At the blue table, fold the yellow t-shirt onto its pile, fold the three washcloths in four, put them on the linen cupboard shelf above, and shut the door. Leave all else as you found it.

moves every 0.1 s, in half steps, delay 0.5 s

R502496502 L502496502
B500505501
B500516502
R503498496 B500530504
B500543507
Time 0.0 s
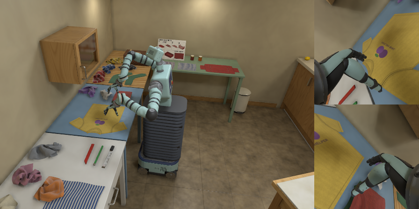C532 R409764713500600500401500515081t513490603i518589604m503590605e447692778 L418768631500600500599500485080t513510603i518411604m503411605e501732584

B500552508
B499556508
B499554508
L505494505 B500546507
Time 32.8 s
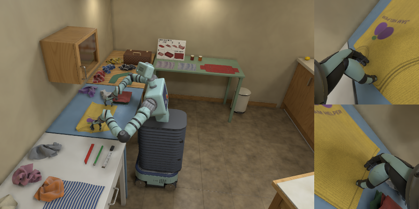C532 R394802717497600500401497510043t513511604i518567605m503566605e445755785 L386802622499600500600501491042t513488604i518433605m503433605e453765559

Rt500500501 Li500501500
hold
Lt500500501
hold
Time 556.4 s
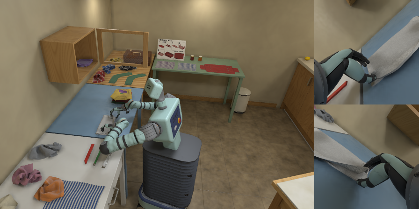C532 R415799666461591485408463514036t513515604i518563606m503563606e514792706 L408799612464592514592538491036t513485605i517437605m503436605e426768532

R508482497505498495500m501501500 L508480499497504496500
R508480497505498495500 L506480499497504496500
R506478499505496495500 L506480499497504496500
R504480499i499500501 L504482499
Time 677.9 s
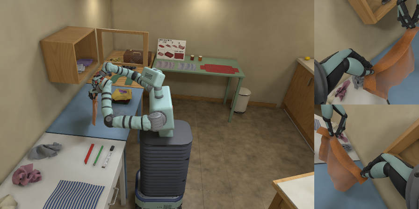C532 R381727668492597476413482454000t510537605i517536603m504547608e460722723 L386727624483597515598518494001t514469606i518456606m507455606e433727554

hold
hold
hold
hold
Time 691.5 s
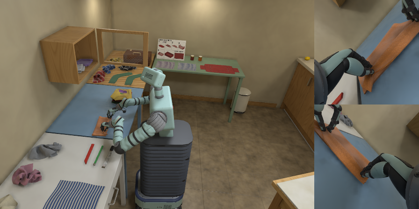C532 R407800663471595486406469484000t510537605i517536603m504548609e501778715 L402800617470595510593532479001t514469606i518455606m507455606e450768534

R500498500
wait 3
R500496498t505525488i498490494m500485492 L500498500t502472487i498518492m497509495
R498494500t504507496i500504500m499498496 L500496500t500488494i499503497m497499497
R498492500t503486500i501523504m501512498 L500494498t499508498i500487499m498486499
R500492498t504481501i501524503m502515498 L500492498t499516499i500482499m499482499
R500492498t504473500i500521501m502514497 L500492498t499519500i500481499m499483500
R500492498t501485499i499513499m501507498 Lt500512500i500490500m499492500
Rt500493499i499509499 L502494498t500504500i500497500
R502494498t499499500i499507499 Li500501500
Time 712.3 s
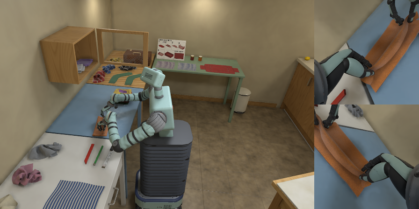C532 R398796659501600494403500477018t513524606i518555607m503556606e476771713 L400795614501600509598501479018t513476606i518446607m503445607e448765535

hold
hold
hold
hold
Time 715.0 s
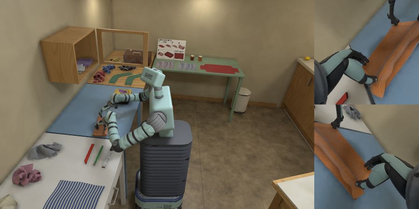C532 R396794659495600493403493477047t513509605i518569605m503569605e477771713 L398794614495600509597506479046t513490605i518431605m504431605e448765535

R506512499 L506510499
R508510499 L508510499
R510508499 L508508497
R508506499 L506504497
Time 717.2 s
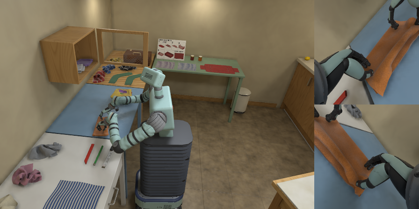C532 R397800659493600493403492477046t512510605i518569605m503569605e480774712 L400795613493599508597509478016t513472603i517446604m504443604e448766533

Rt501499500 L523494491500502498500
L517496494
L509498495
hold
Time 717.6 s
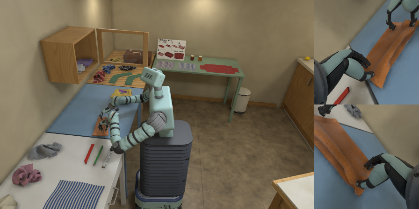C532 R397800659493600493403492477046t512510605i518569605m503569605e480774712 L405793612495600507597507476021t513477604i517444605m503443605e449766532

hold
hold
hold
R502494498t500505500i500494500m500494500 L500496498500502500500
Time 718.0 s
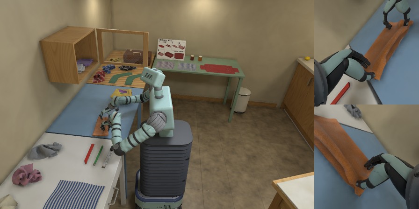C532 R397800659493600493403492477046t513510604i518569605m503569605e480774712 L409792610496600507597506475023t513479604i517443605m503443605e450768530

R502492498t500507500i500493500m500492500 L497494496500506500500
R502488498t501510499m500497499 L493490493500510502500
R503484496t500501500i500499500m500499500 L489488490500516502500
R504480497t500503500i500496500m500496500 L488486486500520502500
R506478497t500506499i500495499m500498500 L486484486500520502500
R506480497t502522494i499485496m500493498 L484484484500520502500
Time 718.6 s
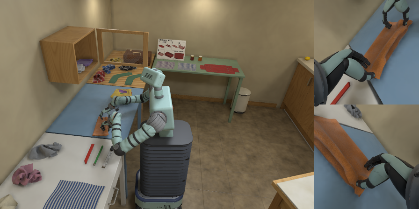C532 R397800659493600493403492477041t513512604i518566605m503566605e480774712 L409792609496600507596505473023t513479604i517443605m503443605e451768529

R505484495500502500500t500501500i500499500m500498500 L484486484502522500500
R507486493500504500500t500507499i500495500m500496500 L484486484500522502500
R508486489500506500500t499491503i501506502m500501501 L484486484499522504500e495476475
R508486485502508500500i500504501 L484486484499522504500
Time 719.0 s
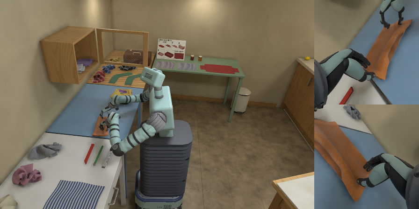C532 R397797659493600493403492477031t513517604i518561605m503561605e479773712 L406790607496600507592506462023t513479604i517443605m503443605e449765525

R509488479502508500500 L484486482500522502500
R509488475500506500500 L485486480500522502500
R510490471500506500500 L486486482499522504500
R510490469502508500500t500499500 L486488482499520504500
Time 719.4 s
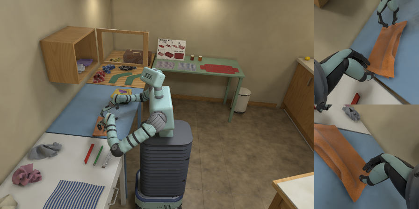C532 R398794658493600493403492479015t513527603i518554604m503557605e479773713 L402788604496600507584507447023t513479604i517443605m504443605e448761520

R510490467502508498500 L485488480500520502500
R510494467500506498500 L486488482500520502500
R510494469500504500500 L490490485500516502500
R509494479500504500500 L493492489500512502500
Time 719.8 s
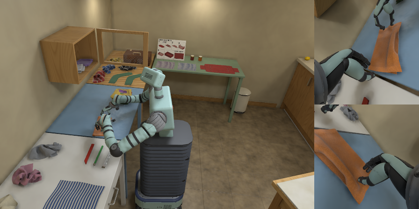C532 R400792653493600494402492484025t513521605i517558605m503558605e476774710 L398785600495600508574509433023t513479604i517443605m504443605e448756515

R506496489 L497494494500508502500
R503498494
hold
hold
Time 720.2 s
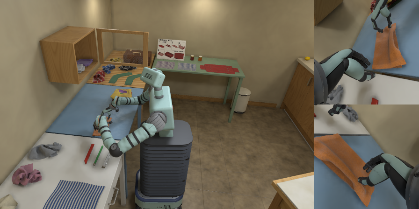C532 R402791646493600495401493490025t513520605i517558605m503558605e473776704 L395783597494599508563510423023t513479604i517443605m504443605e448752512

hold
hold
R503498496502502500500t500497500i500503500m500503500
R505500493502502498500
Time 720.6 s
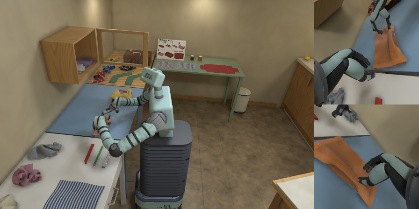C532 R402791644493600495401493491026t513520605i517558605m503558605e472778702 L394783595493599508559510420023t513479604i517443605m504443605e448751511

R506504489503504496500
R506508485503506496500
R504510484504506497500
R504512486504506497500
R503514490503504496500
R503514492503502496500
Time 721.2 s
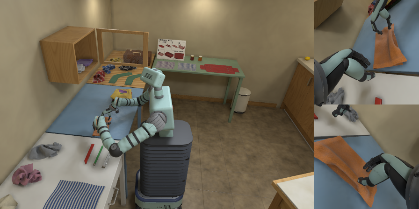C532 R403791643494600496401493492029t513518605i518560605m503561605e471778701 L394783595494599508559510420023t513479604i517443605m504443605e448751511

R503516494502502498500
R503518494
R503516496
R502510498
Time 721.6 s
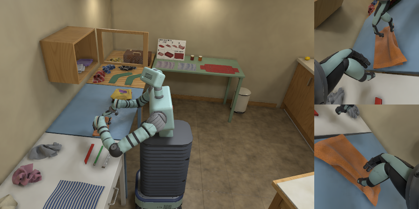C532 R403794640497600499400497496031t512517605i518561605m503561605e470780696 L394783595494599508559510420023t513479604i517443605m504443605e448751511

hold
hold
hold
Rt500506500i500495500m500495500
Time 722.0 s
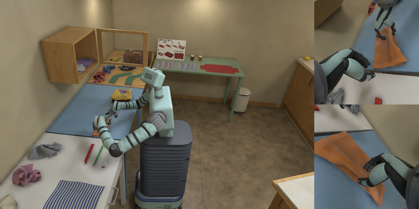C532 R404799639498600501400498498031t512517605i518561605m503561605e470781695 L394783595494599508559510420023t513479604i517443605m504443605e448751511

hold
Rt500506500i500495500m500495500
Rt500505500i500495500m500495500
Rt500504500i500495500m500495500
Rt500505500i500495500m500495500
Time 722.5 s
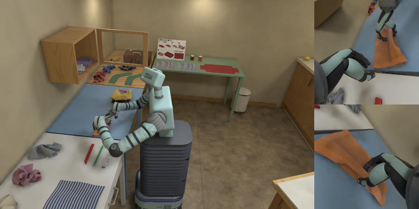C532 R404800639498600501400498498031t512518605i518561605m503561605e471781695 L394783595494599508559510420023t513479604i517443605m504443605e448751511

Rt500505500i500495500m500495500
Rt500505500i500495500m500495500
Rt500505500i500494500m500495500
Rt500506500i500494500m500495500
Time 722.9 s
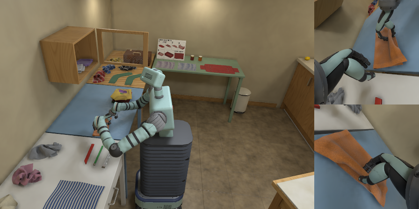C532 R404800639498600501400498498017t513525605i517554605m503554605e471781695 L394783595494599508559510420023t513479604i517443605m504443605e448751511

Rt500507499i500493499m500495500
Rt500509499i500492498m500494499
Rt500504498i500494498m500493499
Ri500497499m500493499
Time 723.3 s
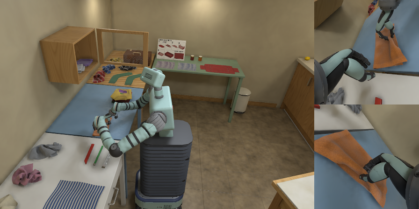C532 R404800639498600501400498498007t513530605i518549606m503549605e471781695 L394783595494599508559510420023t513479604i517443605m504443605e448751511

Rt501510497i499496498m501497498
Rt501515497i499494498m501497498
Rt501519495i499491497m501496497
hold
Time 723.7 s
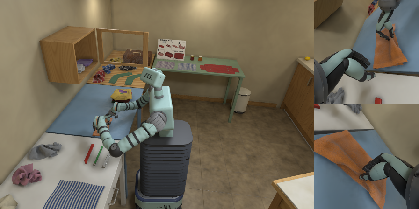C532 R404800639498600501400498498003t512530606i518546606m503545606e471781695 L394783595494599508559510420023t513479604i517443605m504443605e448751511

hold
hold
hold
hold
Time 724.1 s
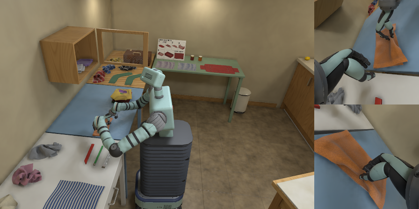C532 R404800639498600501400498498002t513530606i518546606m503545607e471781695 L394783595494599508559510420023t513479604i517443605m504443605e448751511

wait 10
R500494500
R498490500
R496486499498500500500
R496482499
R496482499
R494482499500500498500
R492482499501500496500
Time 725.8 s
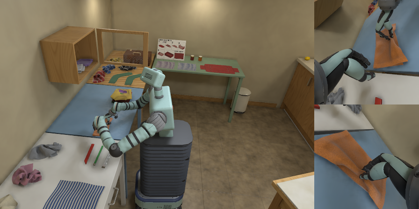C532 R403800639498600501400498498002t513531606i518545606m504545607e471781695 L394783595494599508559510420023t513479604i517443605m504443605e448751511

R492484501501500494500
R492486501499500494500
R490486499499500494500
R494488499
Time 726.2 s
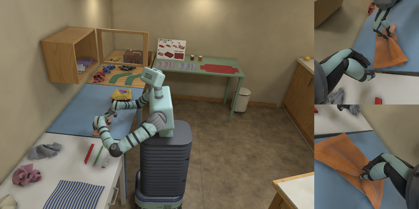C532 R402797639499600500400499498002t513531606i518545606m504545607e469781694 L394783595494599508559510420023t513479604i517443605m504443605e448751511

R496492499500500498500
hold
hold
hold
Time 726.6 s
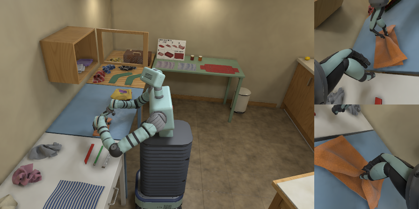C532 R400794639503600499400503498002t513531606i518545606m504545607e466779693 L394783595494599508559510420023t513479604i517443605m504443605e448751511

hold
R502496500
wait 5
R504496501
hold
hold
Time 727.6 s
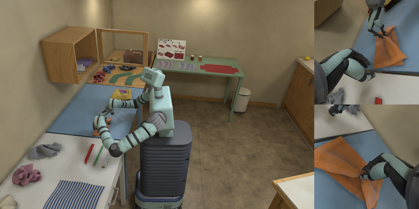C532 R399793639505600500400505498002t513531606i518545606m504545607e464778692 L394783595494599508559510420023t513479604i517443605m504443605e448751511

hold
R504498501
R506500501500500498500
R508502501
R510504499
R512504500500500498500
R510506499
R508508499
